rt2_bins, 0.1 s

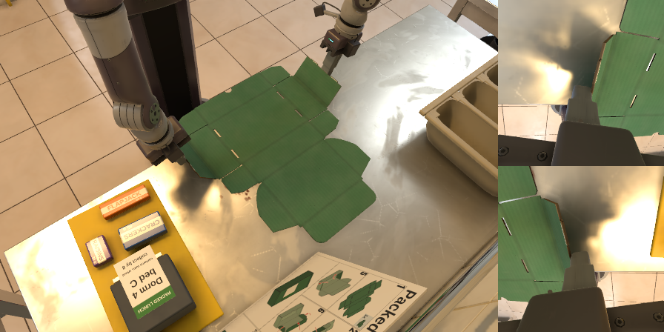R 429 -237 59, 0 23 -97, 2 -97 -23, 0. L 424 238 59, 0 -23 -97, 2 -97 23, 0. Base. Camera 839 -371 776, -36 31 -88, 60 80 4

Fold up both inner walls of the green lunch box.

0 129 138 130 133 128 128 255 128 119 130 122 128 129 254 128 128 128
